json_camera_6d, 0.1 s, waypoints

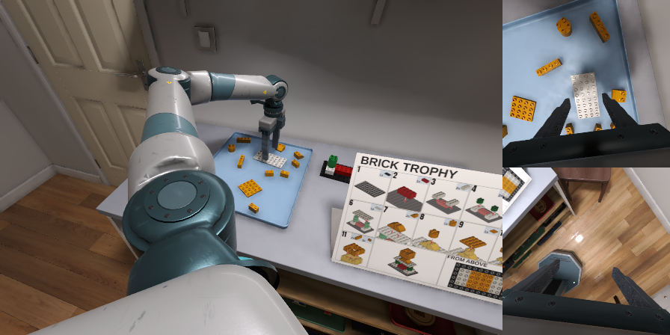R 465 392 81, 0 75 66, 38 61 -70, 128. L 78 -67 906, 0 75 66, 50 -57 65, 78. Base. Head 68 41. Camera 596, 0 -75 -66
{"right": {"position": [0.465, 0.392, 0.081], "rotation": [0.926, -0.249, 0.285, 0.379, 0.609, -0.697], "gripper": 0.128}, "left": {"position": [0.078, -0.067, 0.906], "rotation": [-0.867, -0.324, 0.377, 0.497, -0.572, 0.653], "gripper": 0.078}, "base": [0.000, 0.000, 0.000], "head": [1.182, 0.717]}

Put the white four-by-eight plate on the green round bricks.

{"right": {"position": [0.465, 0.392, 0.081], "rotation": [0.926, -0.250, 0.284, 0.379, 0.610, -0.696], "gripper": 0.128}, "left": {"position": [0.078, -0.063, 0.908], "rotation": [-0.860, -0.333, 0.386, 0.510, -0.568, 0.646], "gripper": 0.078}, "base": [0.000, 0.000, 0.000], "head": [1.182, 0.717]}
